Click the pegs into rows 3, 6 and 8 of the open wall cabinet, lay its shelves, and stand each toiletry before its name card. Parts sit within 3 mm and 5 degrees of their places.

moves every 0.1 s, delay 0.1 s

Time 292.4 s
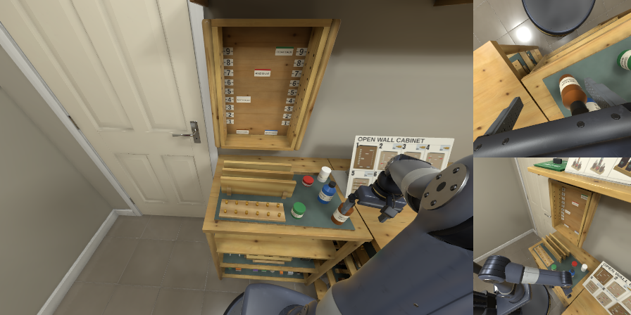C540 R613630323500600500404500527110e564529268

hold
R500497500
R500490500e500491500
R500482499e500482500
R500477499e500478499
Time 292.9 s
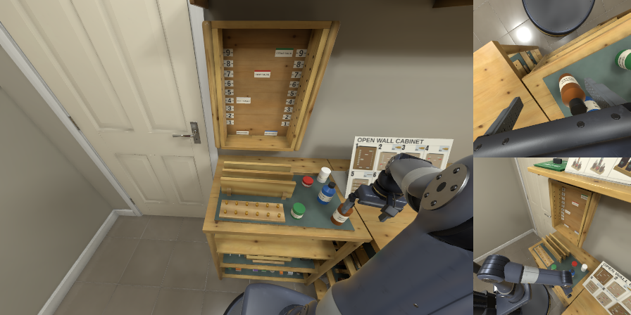C540 R613629323500600500404500527110e564529267

R500475499e499479498
R500477500e499480499
R500481500e500480500
R500486500e502481502
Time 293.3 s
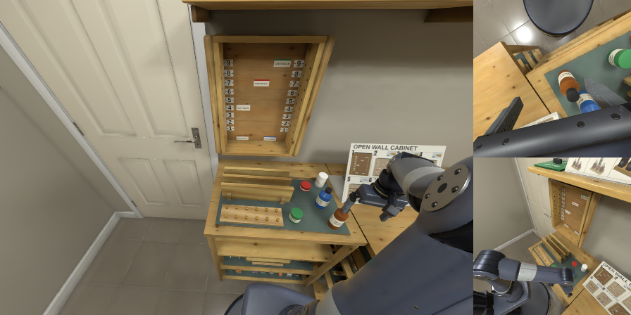C540 R613628323500600500404500527110e564529267

Re502488502
hold
hold
hold
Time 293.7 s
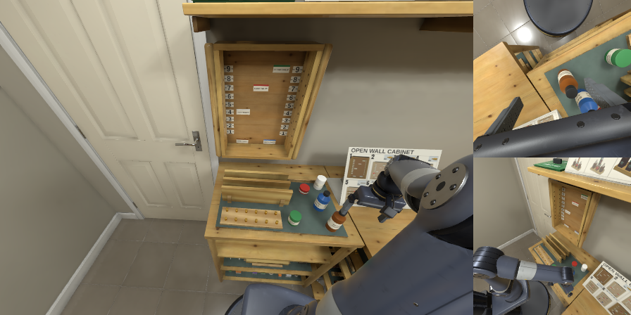C540 R613630323500600500404500527110e564529268

hold
B500501500
B497510500
B492525500
B487538500
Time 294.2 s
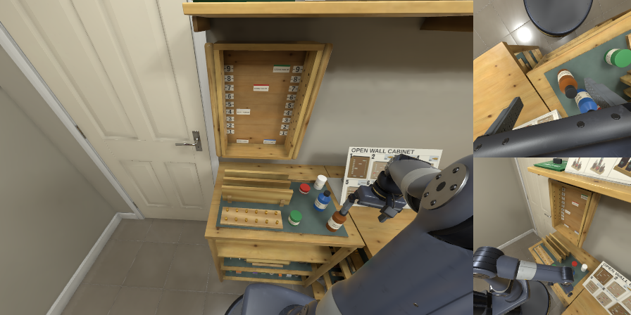C540 R612630323499600500404499527110e561530268

B485545500
B485545500
B488538500
B492525500
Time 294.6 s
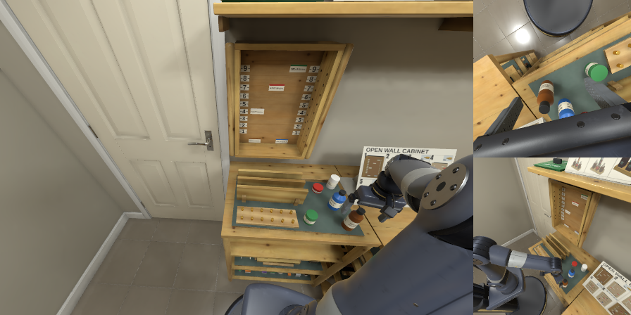C540 R613630323500600500404500527110e563529268

hold
hold
hold
hold
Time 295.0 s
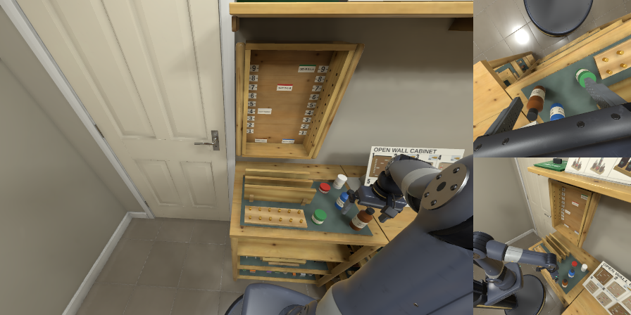C540 R613630323499600500404499527110e564529268

hold
hold
hold
R498500500499496499460
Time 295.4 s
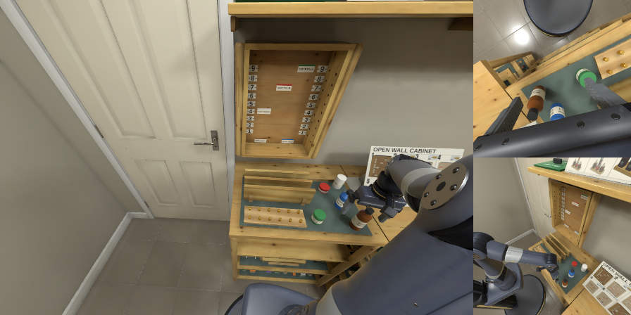C540 R613630323500600500404500527110e564529268

R495500500498492497460
R490501500497485494460
R486501500495478492460
R484501501494474490460
